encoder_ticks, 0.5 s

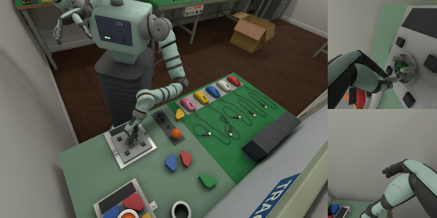R joints 140 45 -90 131 109 -111 -134, 381 3 460, 68 51 -53, 60 -80 0, 81, tips 13 -10 103, 18 89 104, 3 90 105. L joints 22 35 -20 107 50 -79 1, 513 237 77, 34 33 -88, -69 73 0, 0, tips 12 -30 105, 13 -49 106, 6 -37 57. Torso joints 358. Base. Camera 829 383 742, -63 -5 -78, -20 98 9
3640,2560,1020,3538,3289,782,524,81,13,-10,103,18,89,104,3,90,105,2298,2449,1823,3266,2618,1144,2060,0,12,-30,105,13,-49,106,6,-37,57,358,0,0,2048

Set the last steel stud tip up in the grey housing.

3639,2561,1020,3538,3288,782,524,81,13,-10,103,18,89,104,3,90,105,2309,2419,1811,3235,2566,1149,2082,0,13,-37,103,14,-42,104,6,-37,58,358,0,0,2048
